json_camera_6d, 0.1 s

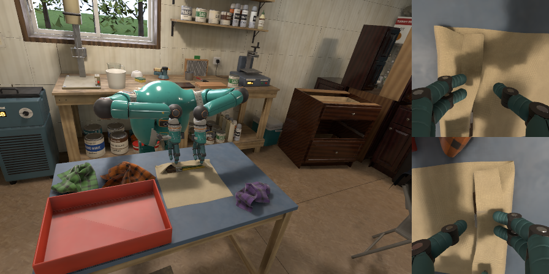R -153 108 1113, -3 96 28, -38 -27 89, 36, tips 0 -28 145, 12 25 146, -12 26 146. L -31 111 1138, -3 96 28, 37 27 -89, 37, tips 0 27 145, 12 -27 146, -12 -27 146. Base. Camera 689, 11 -88 -46
{"right": {"position": [-0.153, 0.108, 1.113], "rotation": [-0.926, 0.073, -0.370, -0.376, -0.269, 0.887], "gripper": 0.036, "thumb": [0.000, -0.028, 0.145], "index": [0.012, 0.025, 0.146], "middle": [-0.012, 0.026, 0.146]}, "left": {"position": [-0.031, 0.111, 1.138], "rotation": [0.929, -0.081, 0.362, 0.370, 0.272, -0.888], "gripper": 0.037, "thumb": [0.000, 0.027, 0.145], "index": [0.012, -0.027, 0.146], "middle": [-0.012, -0.027, 0.146]}, "base": [0.000, 0.000, 0.000]}

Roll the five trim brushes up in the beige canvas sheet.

{"right": {"position": [-0.154, 0.116, 1.116], "rotation": [-0.926, 0.074, -0.370, -0.376, -0.268, 0.887], "gripper": 0.029, "thumb": [0.000, -0.022, 0.144], "index": [0.012, 0.023, 0.146], "middle": [-0.012, 0.022, 0.146]}, "left": {"position": [-0.032, 0.120, 1.140], "rotation": [0.929, -0.081, 0.362, 0.370, 0.271, -0.889], "gripper": 0.033, "thumb": [0.000, 0.026, 0.146], "index": [0.012, -0.025, 0.146], "middle": [-0.012, -0.025, 0.147]}, "base": [0.000, 0.000, 0.000]}
